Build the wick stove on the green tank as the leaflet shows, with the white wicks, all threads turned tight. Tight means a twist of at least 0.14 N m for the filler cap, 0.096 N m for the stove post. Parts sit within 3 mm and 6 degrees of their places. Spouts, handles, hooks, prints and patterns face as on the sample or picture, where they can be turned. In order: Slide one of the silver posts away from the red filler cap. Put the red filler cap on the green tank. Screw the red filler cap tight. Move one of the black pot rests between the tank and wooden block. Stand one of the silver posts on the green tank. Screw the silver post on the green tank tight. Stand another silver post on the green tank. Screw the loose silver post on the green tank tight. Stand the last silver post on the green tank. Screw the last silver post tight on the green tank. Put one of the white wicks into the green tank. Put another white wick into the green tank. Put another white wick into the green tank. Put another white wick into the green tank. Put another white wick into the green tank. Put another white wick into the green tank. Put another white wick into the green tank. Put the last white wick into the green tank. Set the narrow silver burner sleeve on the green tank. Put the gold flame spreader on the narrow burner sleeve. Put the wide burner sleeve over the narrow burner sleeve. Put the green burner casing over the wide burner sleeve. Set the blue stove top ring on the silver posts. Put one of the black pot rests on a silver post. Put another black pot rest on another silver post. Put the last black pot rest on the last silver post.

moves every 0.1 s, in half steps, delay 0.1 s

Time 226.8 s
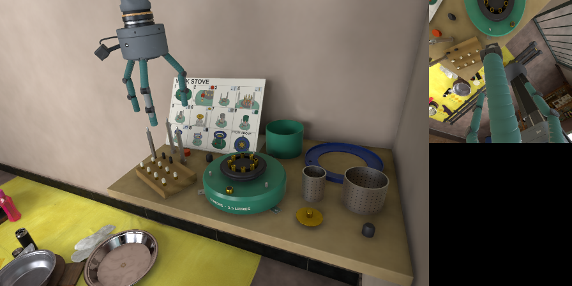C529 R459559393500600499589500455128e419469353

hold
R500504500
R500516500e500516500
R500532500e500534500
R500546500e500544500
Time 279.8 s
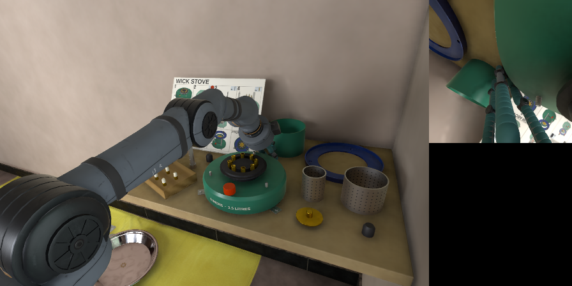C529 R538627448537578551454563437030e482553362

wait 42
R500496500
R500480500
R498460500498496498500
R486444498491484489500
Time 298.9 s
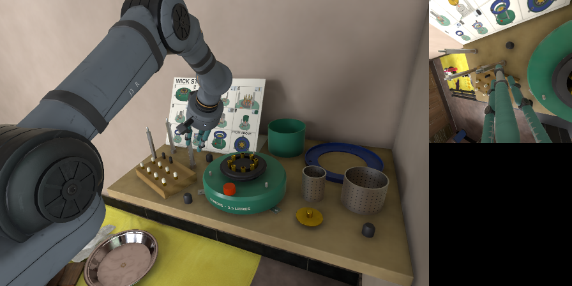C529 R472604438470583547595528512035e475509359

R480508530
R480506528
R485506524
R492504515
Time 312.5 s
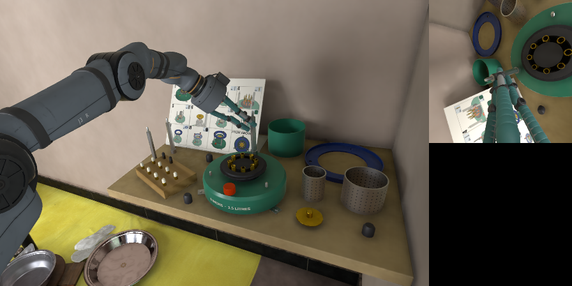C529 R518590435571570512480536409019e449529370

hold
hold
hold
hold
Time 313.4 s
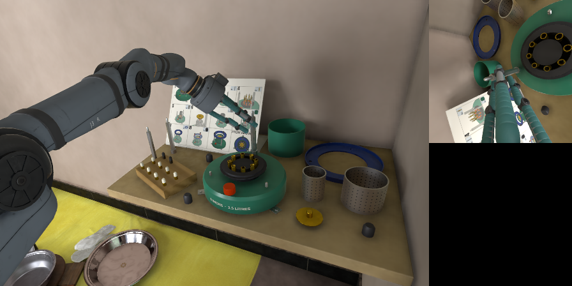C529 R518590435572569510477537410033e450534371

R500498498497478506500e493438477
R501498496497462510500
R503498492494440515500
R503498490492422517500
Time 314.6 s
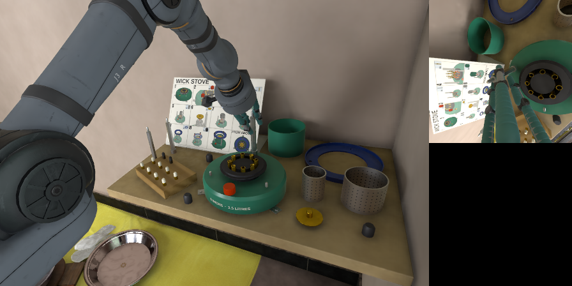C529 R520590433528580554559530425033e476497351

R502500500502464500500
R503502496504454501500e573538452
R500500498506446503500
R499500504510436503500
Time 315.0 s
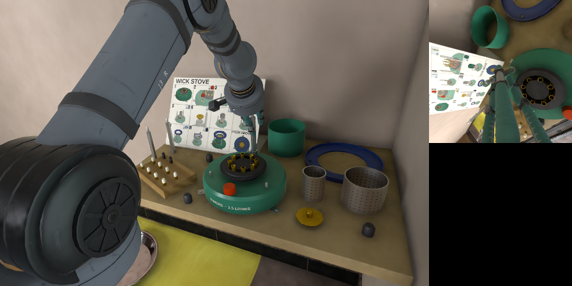C529 R521590432515579559576529442033e489500343

R501500504514426504500
R504500503518422504500
R504500503518434504500
R499502504515454506500
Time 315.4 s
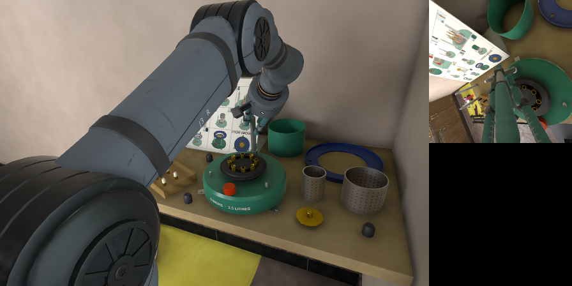C529 R523591433479574564594534493033e508523338

R495500503509472505500
R496500499506486503478
hold
R500500498502498500500
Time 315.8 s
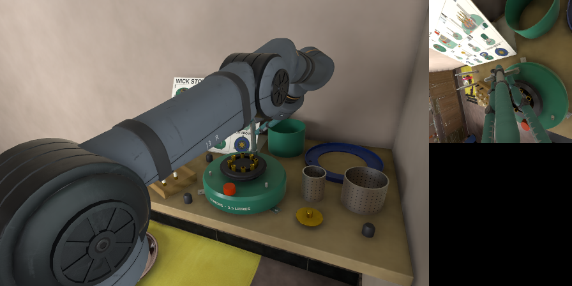C529 R522591433465569563593536512032e511532341

hold
hold
hold
hold
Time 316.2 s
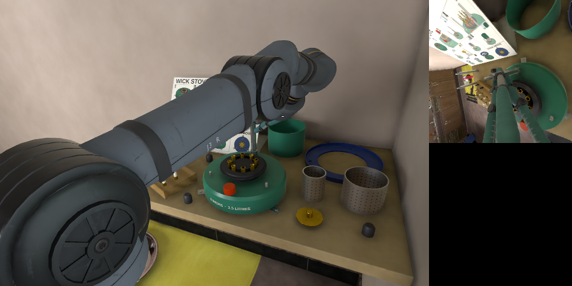C529 R522591433465568564592536513019e511533341

hold
R498500500498500500500
R498500500498504500500
R498500500496512499500
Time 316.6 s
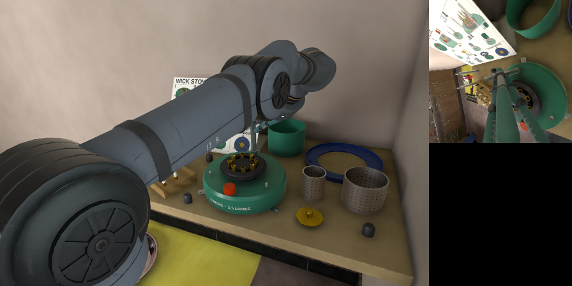C529 R522591433465569563592536512019e511533341

R498500500492526497500
R496500499488540496500
R494500499484558496500
R492500499484570498500
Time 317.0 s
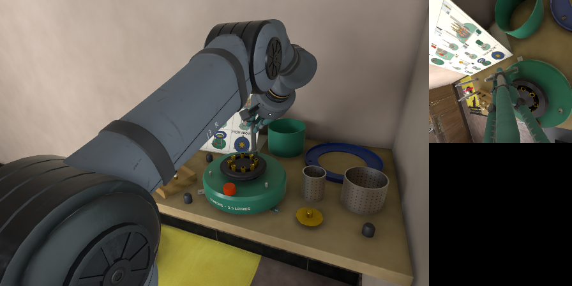C529 R522590433482574565593534487019e507521337

R494500499486570498500
R496502501490560501500
R496502501494552501500
R498502502498542502500
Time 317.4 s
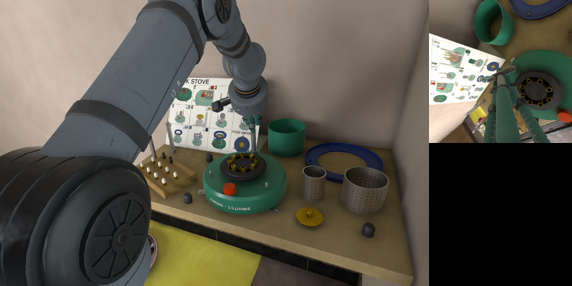C529 R520590433514579560576530443019e492503341

R498500502498534502500
R498500502498528502500
R497500504500526500500
R497500504500526500500
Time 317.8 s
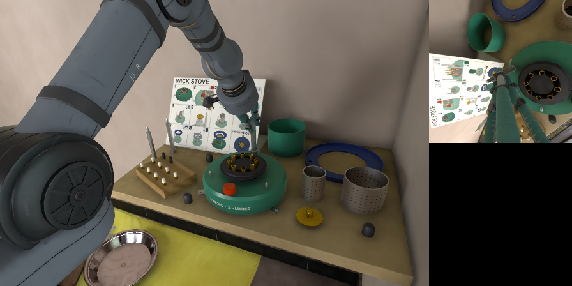C529 R519590433527580554560530426019e479497350

R497502504500530500500
R495502505502542498500
R495502505505552497500e414556526
R495504507505560493500
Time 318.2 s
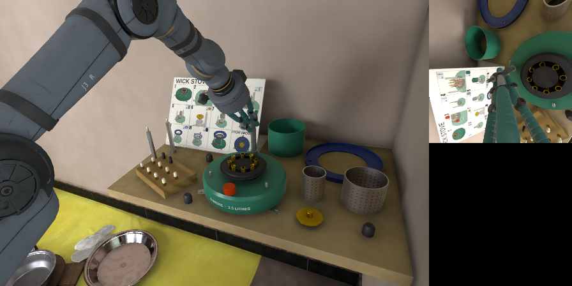C529 R519590433541579545538531413019e465501355

R497504508508572489500
R497504510508578485500
R499504508508564485500
R499504506506544489500
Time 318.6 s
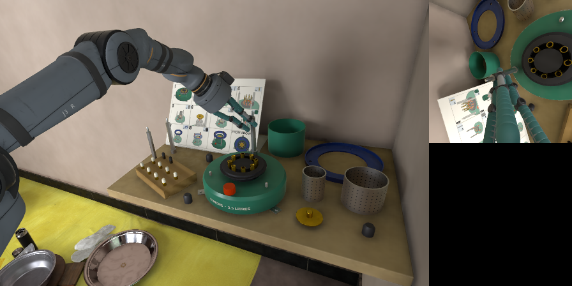C529 R518590435566573520491533406019e450520365

R499502504505524495500
R502502502503514496514
R500502502
hold
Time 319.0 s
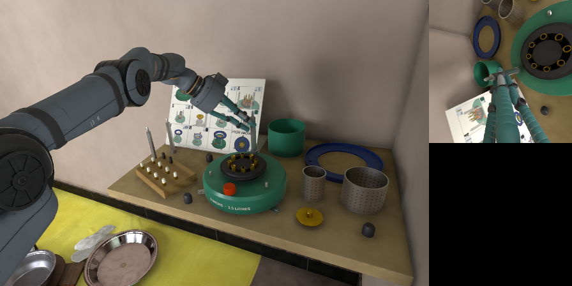C529 R518590435572569509477536410022e450533371

hold
hold
hold
hold
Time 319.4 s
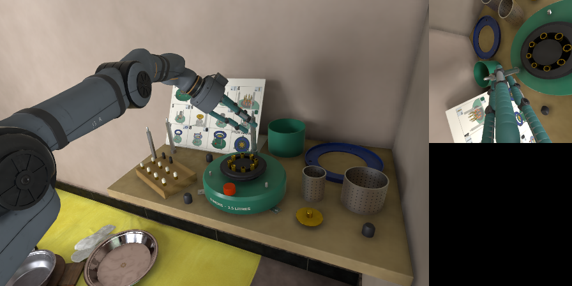C529 R518590435572569509477536410033e451534372

hold
R500500500500496502500
R502500500499490504500
R502498498499476506500
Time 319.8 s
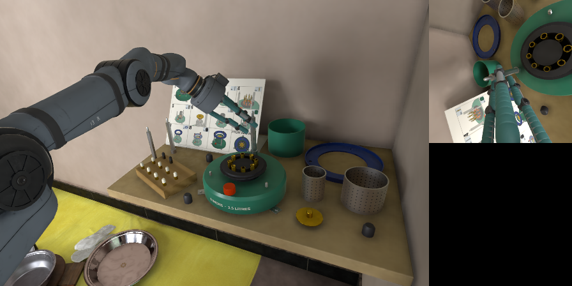C529 R518591435571570512480536409033e450531371

R501498496497462510500
R501498492494440513500e518400444
R503498490492420517500e551388436
R508496489494422513500e572398445
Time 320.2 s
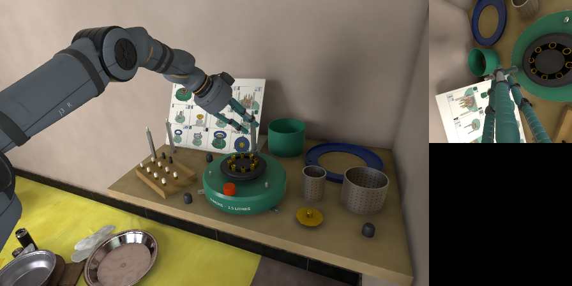C529 R518591435558575531509532406033e450518364

R509494495497434508500
R506500499495444505500
R506500499497458504500
R507500495500468502500
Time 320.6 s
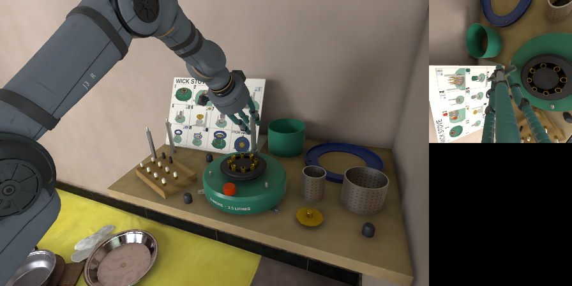C529 R519590434535579550549530418033e466500355

R503500496500472502500
R502502498500474502500
R502502500500470502500
R502502498500466502500
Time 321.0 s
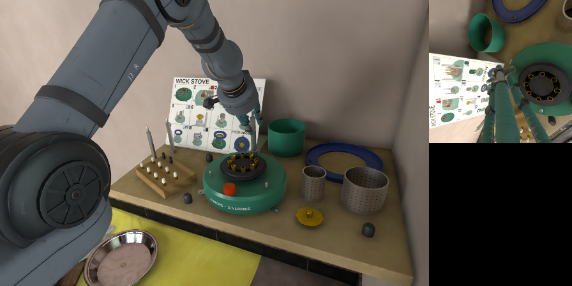C529 R520590433525580555564529429033e479497350

R502500498504456503500e574538450
R500500500506446501500
R502500502510434501500
R502502502514424504500
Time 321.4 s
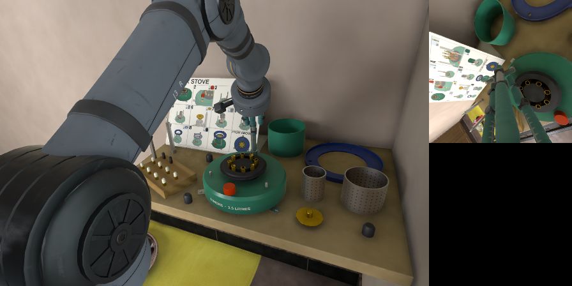C529 R521591433506579562584530454033e493503341

R504500503517422506500
R502500502517436506500
R500502502515454506500
R496500501510472503500
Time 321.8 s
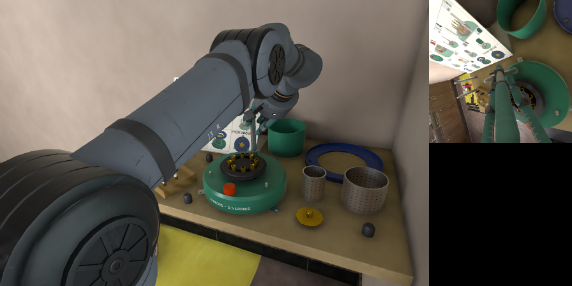C529 R522591433472572564594535502033e508523338

R498500500506486503478
R500500498
hold
R500500500500500500500
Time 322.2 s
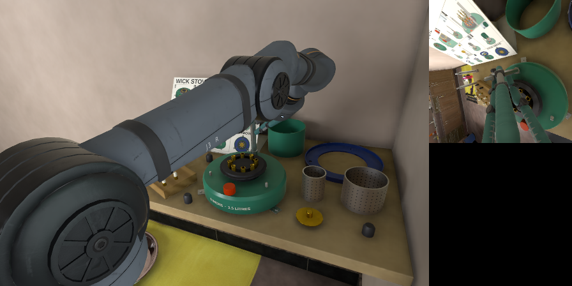C529 R522591433465569563592536512024e511533341

hold
hold
hold
hold
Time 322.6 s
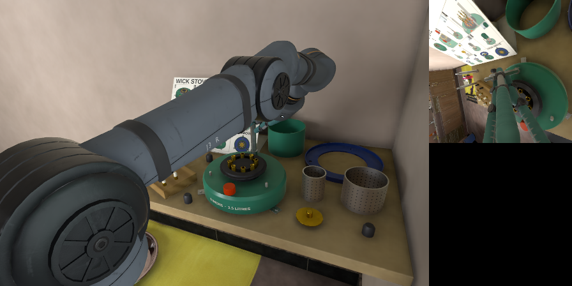C529 R522591433465569563592536512019e511533341

R500500500
R500500500498504500500
R498500500496512497500
R498500500492526497500
R496500499488540496500
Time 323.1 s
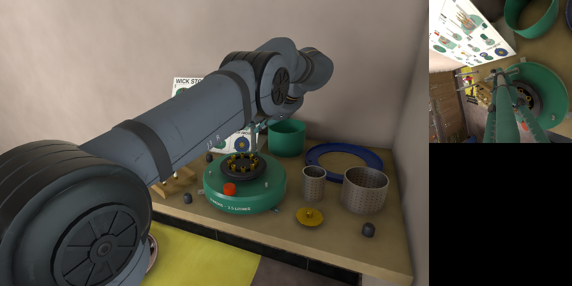C529 R522591433468570564593536508019e511529340

R494500499486558496500
R494500499484570498500
R494500499486570500500
R496500499490560501500
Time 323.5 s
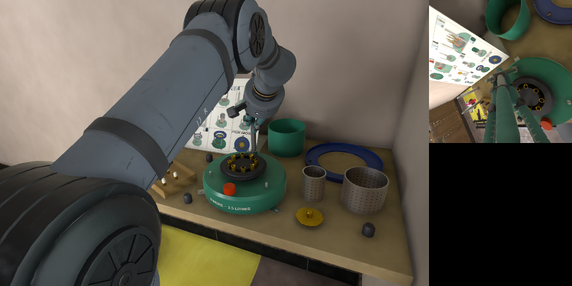C529 R521590433496576564589532467019e500511337

R496500499494552501500
R498500502496542501500
R498500502498534502500
R498500502500528500500
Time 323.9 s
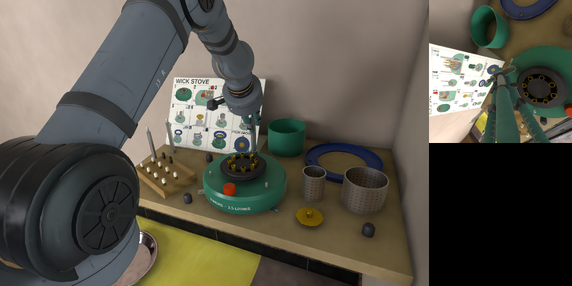C529 R520590433522580556567530432019e482497348

R498500502500526500500
R498500502500526500500
R497500504500530500500
R495502503502540498500
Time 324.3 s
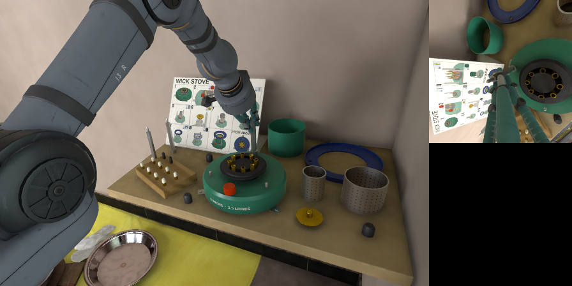C529 R519590433530580552554530422019e473497352

R495502505505550497500
R495502505505560495500e419566529
R495504507505570491500
R497504510508578485500
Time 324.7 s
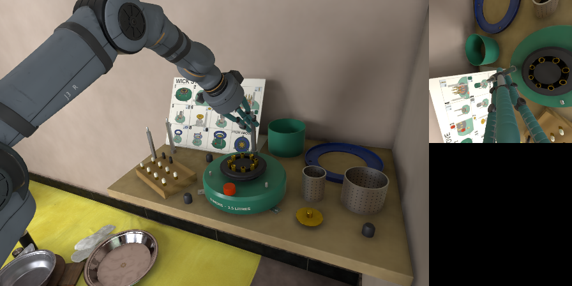C529 R519590434552578536518531407019e453512361

R497504508508566485500
R499502506508548487500
R499502504505528493500
R500502502503514496514
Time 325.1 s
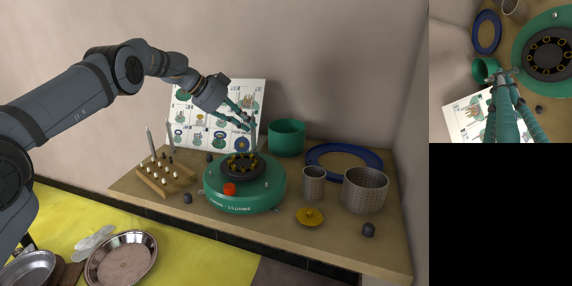C529 R518590435570570513482535408019e449528370

hold
R500500502500502500500
R500500500
hold
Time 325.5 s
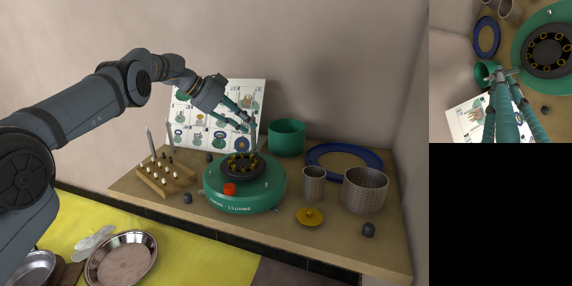C529 R518590436572569509477536410033e451534372

hold
hold
hold
hold
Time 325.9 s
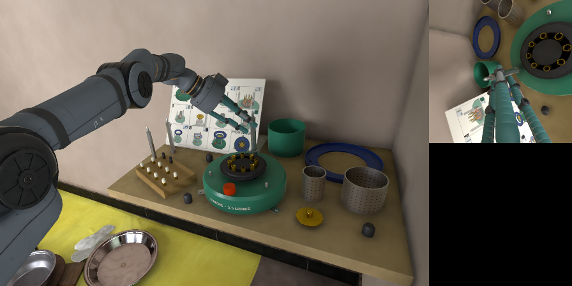C529 R518590435572569509477536410033e451534372

R502500500500496500500
R500500500500488502500
R498498498499476508500
R499496496496462512500
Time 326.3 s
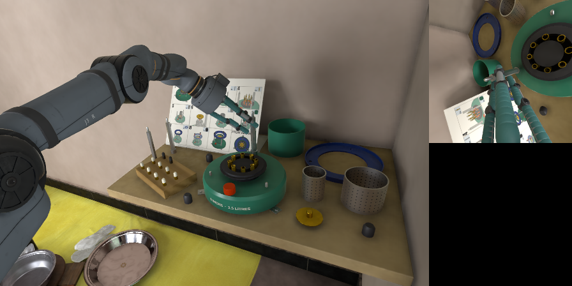C529 R518591435569571515485535408033e449527369

R505498493494440513500
R505500491492422515500
R507496491494422513500
R509496495497434510500
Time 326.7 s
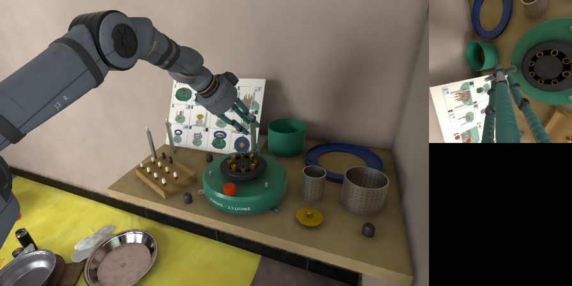C529 R518591434551577538523531408033e453513360

R508498497497444506500
R508500497498456502500
R506500497498468502500
R502500498498474502500
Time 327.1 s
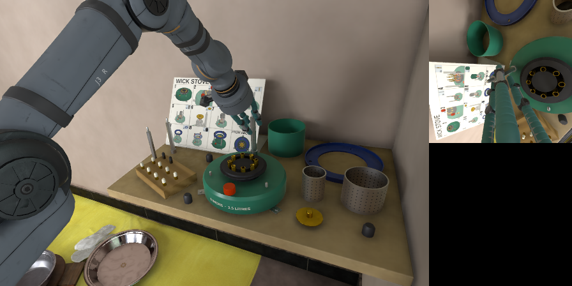C529 R520590433532579552554530421033e469498353

R500502500500474502500
R502504498502470502500
R505502497502466502500
R505500497502456502500
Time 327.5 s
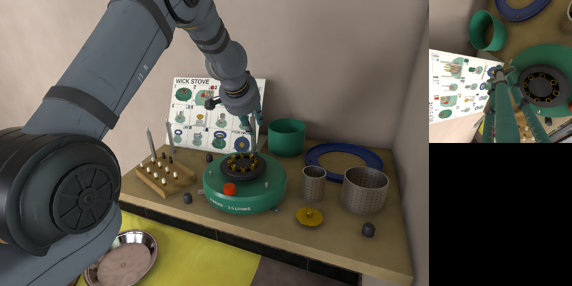C529 R520591433522579557568529433033e482497348

R500500500506444501500
R500502502510434501500e581576455
R502500502516422504500
R503500505519422507500
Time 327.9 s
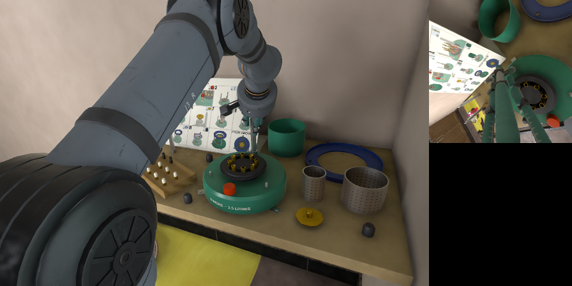C529 R521591433492576564591532474033e502513338

R504500503517436506500
R500500502513454506500
R496500501510474503500
R498502498506488503478
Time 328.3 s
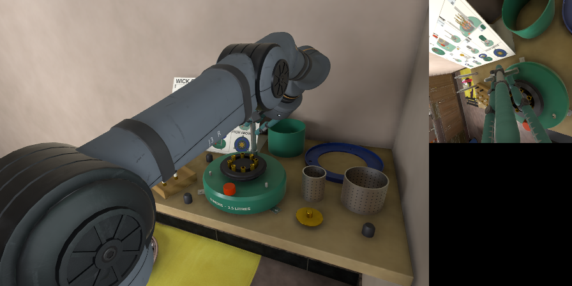C529 R522591433467570563593536509033e510528340

hold
hold
R500500502
hold
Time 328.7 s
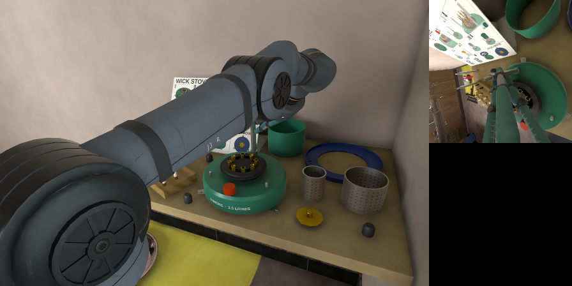C529 R522591433465569564592536512020e511533341

hold
hold
hold
hold
R498500500498504500500
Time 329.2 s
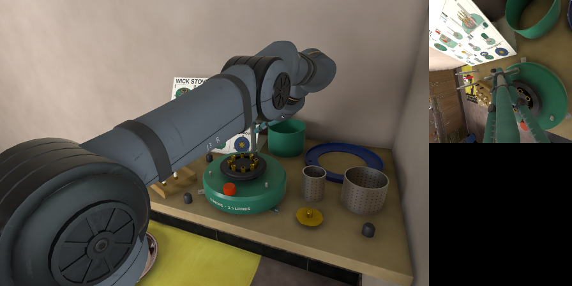C529 R522591433465569564592536512019e511533341

R498500500496512497500
R496500499492526497500
R496500499488540496500
R494500499484558496500
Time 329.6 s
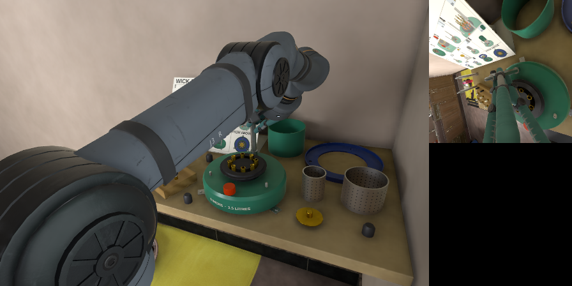C529 R522591433472571565594535502019e510525338

R492502499484570498500
R494502499486568500500
R496502501490560501500
R496502501494552501500
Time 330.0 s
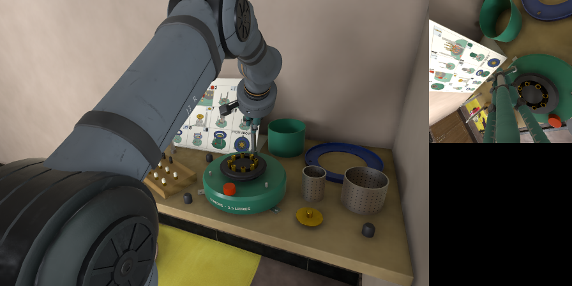C529 R520590433507578562581531451019e492503341

R498502502498542502500
R497500504498534502500
R498500502498528500500
R497500504500526500500
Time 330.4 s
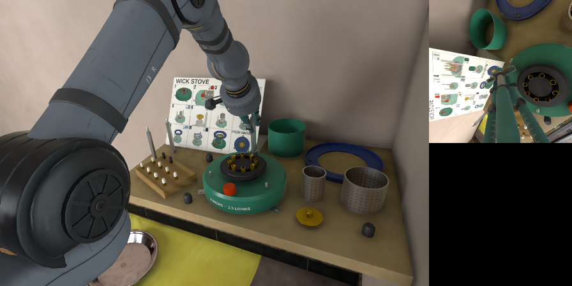C529 R520590433523580556565530430019e482497348

R499500504500526500500
R497502504500530500500
R495502505502540498500e424534524
R495502505505550497500
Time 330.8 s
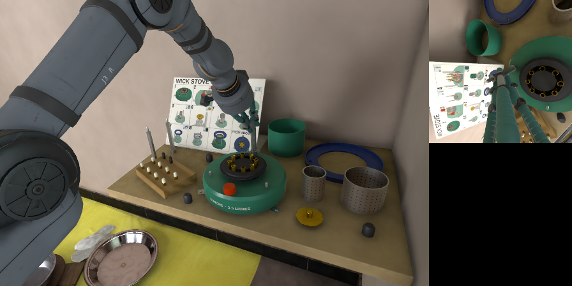C529 R519590433535580549546530417019e465501355

R495504507505558495500
R497504508505570491500
R497504510508578485500
R499504508508566483500
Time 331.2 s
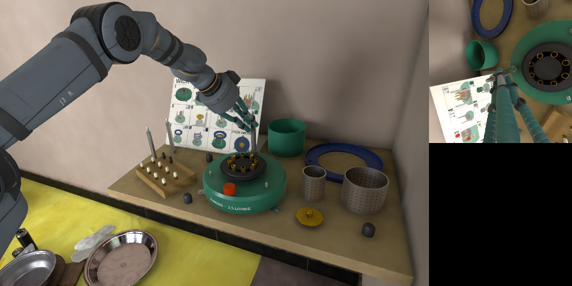C529 R518590434555577532511531406019e453513361

R499504508508546487500
R501502504505526495500
R502502502502514498514
R500502502500506498500
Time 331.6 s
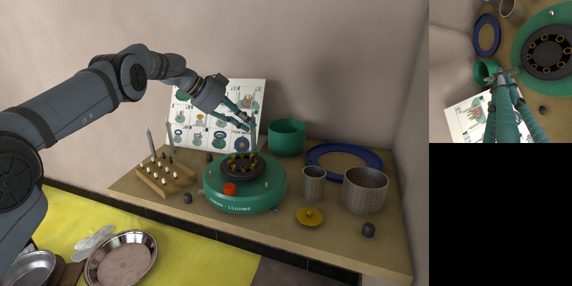C529 R518590435571569510478536409019e450533371

hold
hold
hold
hold
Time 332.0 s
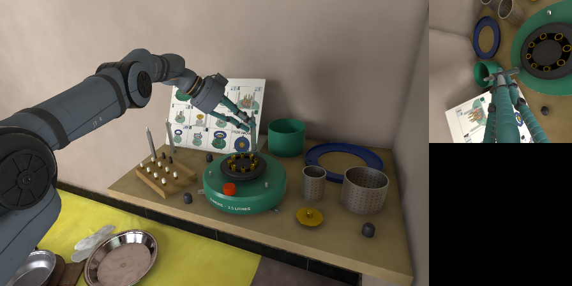C529 R518590435572569509477536410019e451534372

hold
R502500498
hold
hold
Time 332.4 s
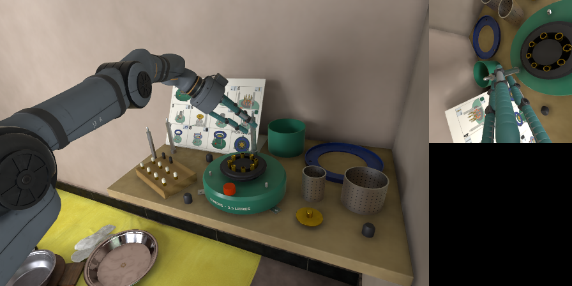C529 R518591435572569509477536410033e451534372

hold
R502500500500496502500
R502500500499490504500
R500498498499476506500
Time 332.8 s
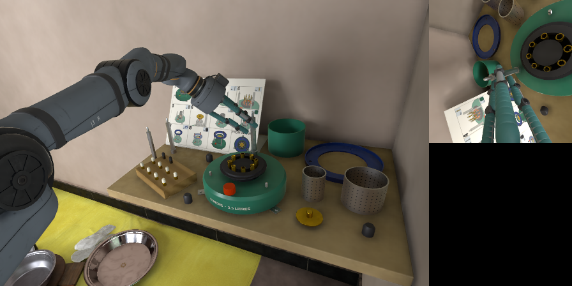C529 R518591435571569511479536409033e450533371

R499498496497462510500
R501496492494440513500
R505498491492422517500
R507498491494422513500
